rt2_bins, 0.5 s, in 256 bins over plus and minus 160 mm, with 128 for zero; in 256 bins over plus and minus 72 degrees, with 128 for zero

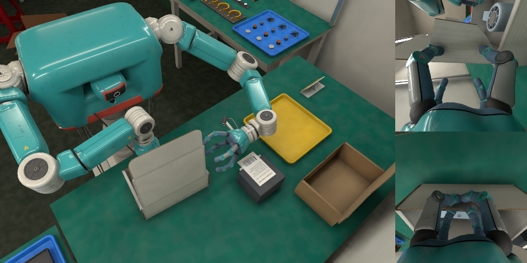R 354 25 70, 6 1 -100, 71 71 5, 3, tips 0 -7 118, 8 0 118, 0 9 118, -9 0 118. L 498 184 173, 0 -99 -13, -70 10 -70, 85, tips 0 49 123, 47 0 123, 0 -49 123, -49 0 123. Base. Camera 869 -97 941, -50 30 -81, 52 86 0

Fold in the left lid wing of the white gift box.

0 128 128 128 128 128 128 255 128 128 128 128 128 128 128 128 128 128 128 128 131 94 128 128 128 127 219 128 105 123 98 128 120 128 158 120 158 128 120 128 128 128
